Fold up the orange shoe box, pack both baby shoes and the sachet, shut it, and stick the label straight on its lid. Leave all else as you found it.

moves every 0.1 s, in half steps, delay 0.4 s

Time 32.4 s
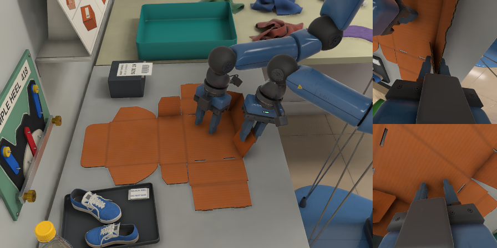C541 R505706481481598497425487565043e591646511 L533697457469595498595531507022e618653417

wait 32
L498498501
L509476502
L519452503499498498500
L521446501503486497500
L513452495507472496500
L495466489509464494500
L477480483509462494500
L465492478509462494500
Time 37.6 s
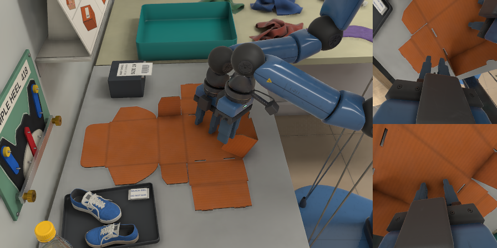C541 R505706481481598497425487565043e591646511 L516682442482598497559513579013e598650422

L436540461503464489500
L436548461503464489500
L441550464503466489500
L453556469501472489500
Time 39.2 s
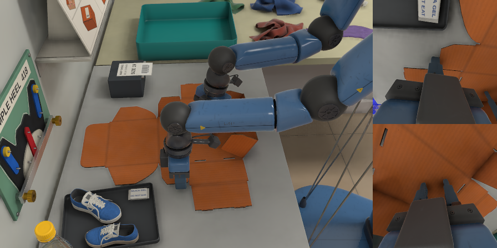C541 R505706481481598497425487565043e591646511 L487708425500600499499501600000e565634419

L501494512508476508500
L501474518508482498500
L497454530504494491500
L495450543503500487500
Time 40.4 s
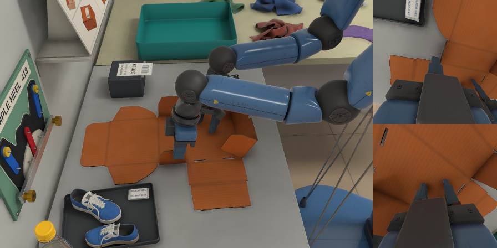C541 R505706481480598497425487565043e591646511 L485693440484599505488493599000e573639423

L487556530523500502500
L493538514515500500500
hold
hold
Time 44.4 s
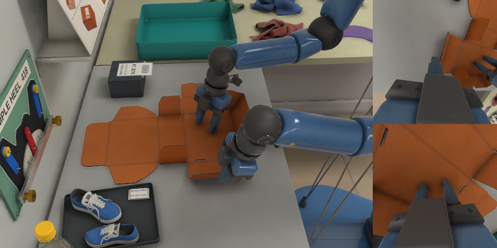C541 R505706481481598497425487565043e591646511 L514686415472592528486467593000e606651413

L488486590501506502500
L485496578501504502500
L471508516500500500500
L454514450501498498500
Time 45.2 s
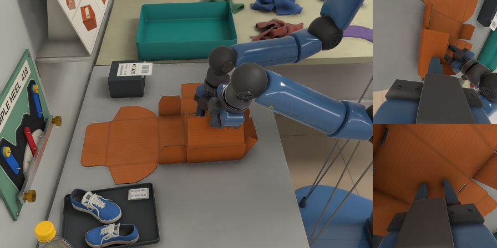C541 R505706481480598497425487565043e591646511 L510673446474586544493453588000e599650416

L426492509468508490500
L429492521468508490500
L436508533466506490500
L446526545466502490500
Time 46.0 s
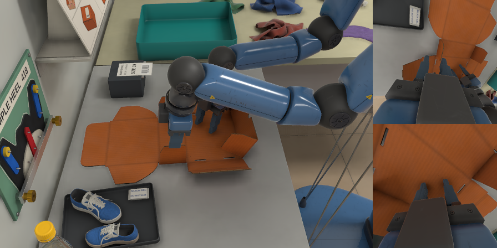C541 R505706481481598497425487565042e591646511 L483674434485597519493479598030e568636418

hold
hold
hold
hold
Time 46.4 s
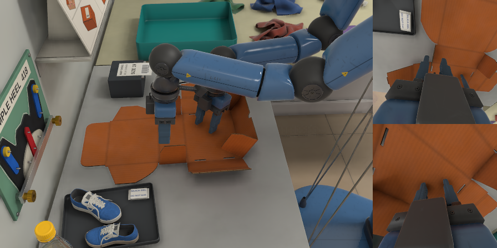C541 R505706481481598497425487565043e591646511 L477683445491600499493500600030e559628429

L494506502
L494508500
hold
hold
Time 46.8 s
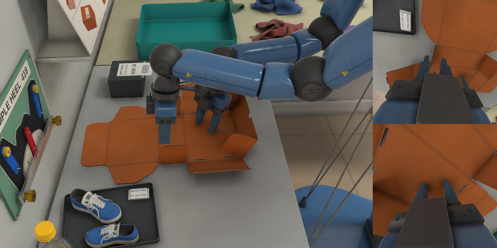C541 R505706481481598497425487565042e591646511 L477683445491600499493500600030e559628429

hold
B500502497
B498506487
B496514474
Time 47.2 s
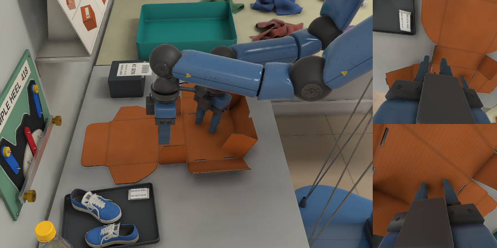C541 R505706481481598497425487565042e591646511 L477683445491600499493500600030e559628429

B493521460
B492527448
B491532439
B490535433
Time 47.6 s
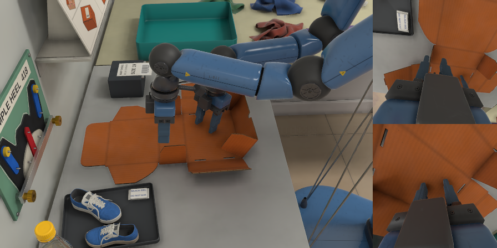C541 R505706482480598496427488567043e591646510 L476684448491600499495500600030e559628429

B490538428
B490539425
B490539426
B490537430
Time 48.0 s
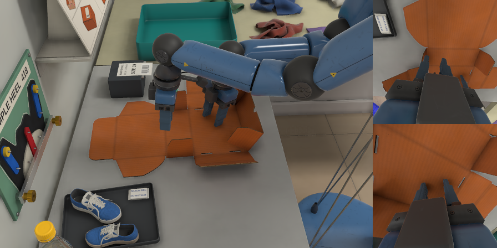C541 R512706491479598499439487578043e601646506 L478683462491600501512500599030e557628430

B491533437
B492529445
B493523455
B495517467
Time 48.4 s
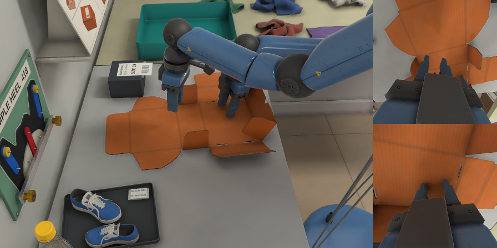C541 R524706502479598504458487590043e614646497 L484683481492600503534500594030e553628433

B497510480
hold
hold
R500502506500500500500 B500500500
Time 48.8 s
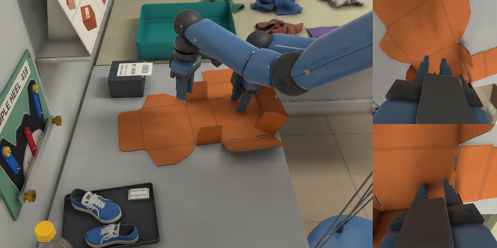C541 R533706508480598507473487595043e622646488 L491683493492600504548500588030e551628435

hold
hold
hold
hold
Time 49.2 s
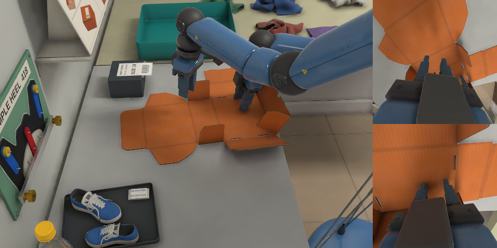C541 R535706508481598507475488596043e623646486 L492684495492600504550500587030e551628435

R499502496 L498500494500498500500
R488492487502492499500 L487496473500492500500
R477480475504484499500 L472492449500486500500
R466478464504482499500 L467490436500482500500
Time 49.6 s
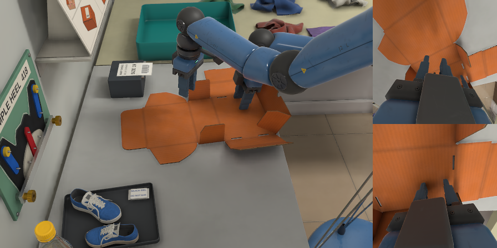C541 R534706509481598508476488596043e623646486 L492684496492600504550500587030e551628436

R463484460504484499500 L469492436500482500500
R476494473504490499500 L481494459
R492498492
hold
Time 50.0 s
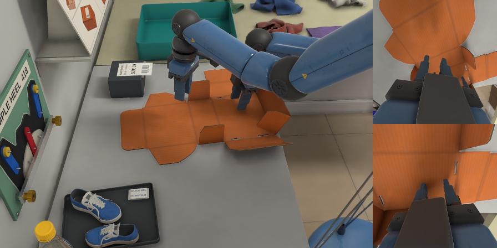C541 R531703506481598508468486594043e621645485 L488682489492600504543500590030e551630432

R503500503498500501500
hold
R499500498
hold
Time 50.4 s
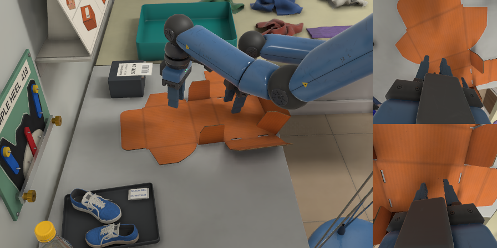C541 R526702501481598509462484591043e617643484 L484681481492600503538500593030e550632428

hold
L501498498
R501500498 L503496497
L503498497
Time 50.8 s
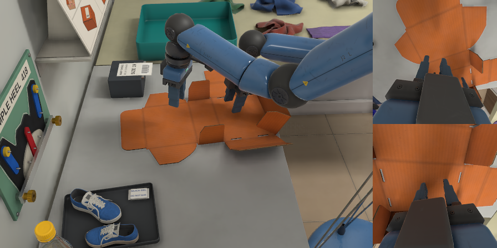C541 R527702501481598508462485591043e617643484 L484681482492600503538500593030e550632428

L501498498
hold
hold
hold
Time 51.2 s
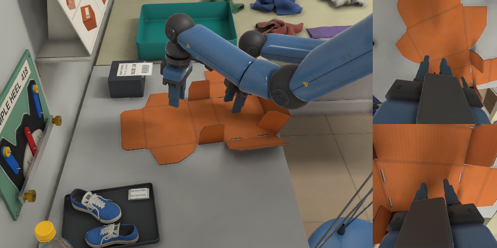C541 R527702501481598508462485591043e617643484 L485681481492600503538500593030e550632428

B500498502
B500491510
B500480520
B500469531
B500460539
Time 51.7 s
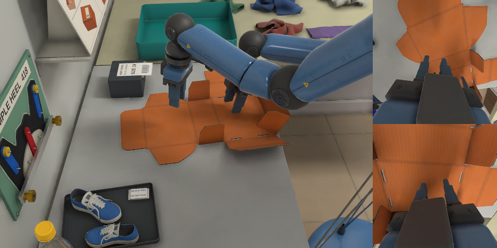C541 R527702501481598508462485591043e617643484 L485681481492600503538500593030e550632428

R505498505 B501452547
B501446553
B502442559
B502441561
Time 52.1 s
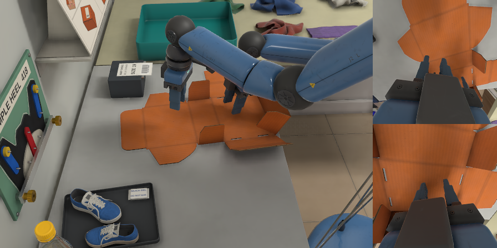C541 R526702500481598507457485589043e618643489 L486681477492600503532500595030e554632429

B502440561
B502441560
B502444557
B502449552
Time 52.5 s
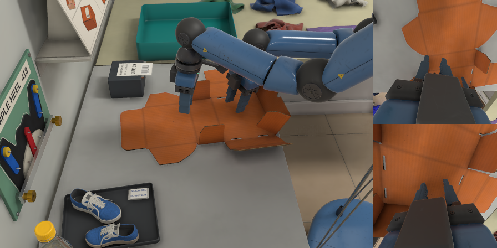C541 R529702500479598504443485581043e620644503 L492681472491600501517500599030e567632434

B501456546
B500464538
L499502496 B500473528
B500482518
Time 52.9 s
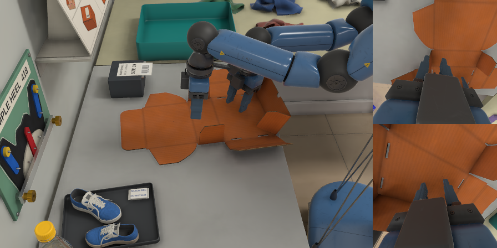C541 R530702501479598500430485569043e620644520 L499681466491600499499500600030e580632442

B500492508
hold
hold
hold
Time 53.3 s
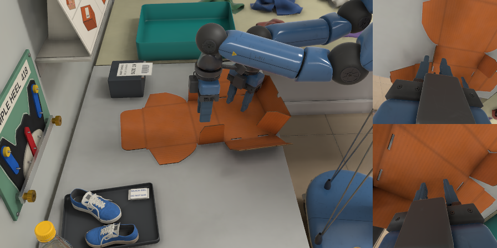C541 R530702501479598497422485561043e617644531 L504681463491600498487501599030e587632449

hold
hold
hold
hold
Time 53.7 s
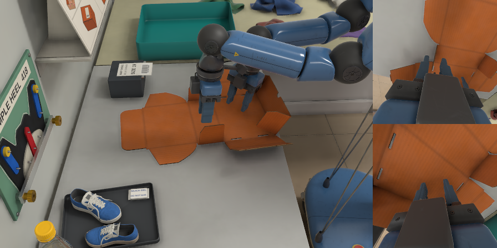C541 R530702501479598497421485559043e617644532 L504681463491600498486500599030e588632450

hold
hold
R501506504 L501504502
R501512510500502500500 L499510504
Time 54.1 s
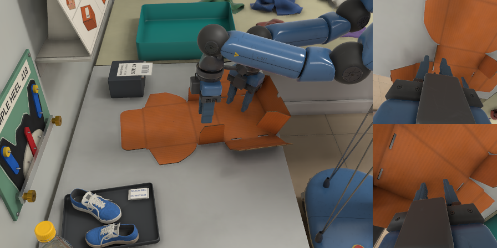C541 R531702501479598497421485559043e617644532 L504681463491600498486500599030e588632450

R501512512 L499512504
R500510508 L499512504
R501512504 L499512504
R503514503 L501512504
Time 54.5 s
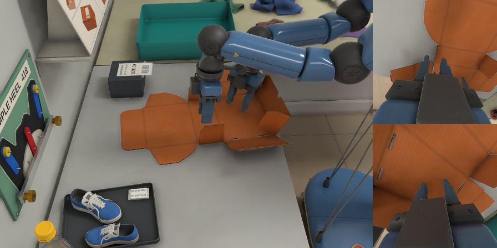C541 R530702501479598497421485559043e617644532 L504681462491600498485500599030e588632450

R503520503 L501512504
R503526505 L499512504
R504526507
hold
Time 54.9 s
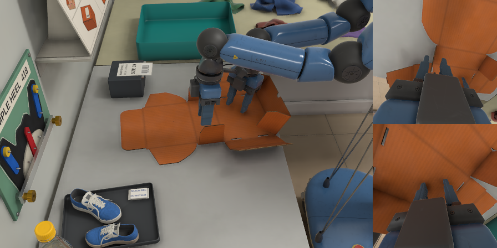C541 R531705503479598497421485560043e617644533 L504684464491600498486500599030e587632450

hold
hold
hold
L495502503
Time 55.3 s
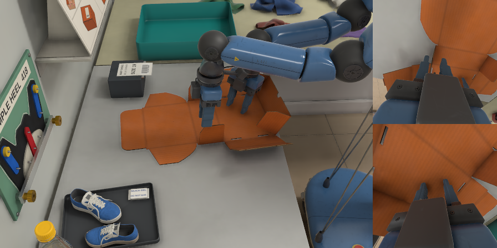C541 R531706503479598496422485560043e617644533 L504686464491600498486500599030e587632450

hold
hold
hold
L496534501502502499500
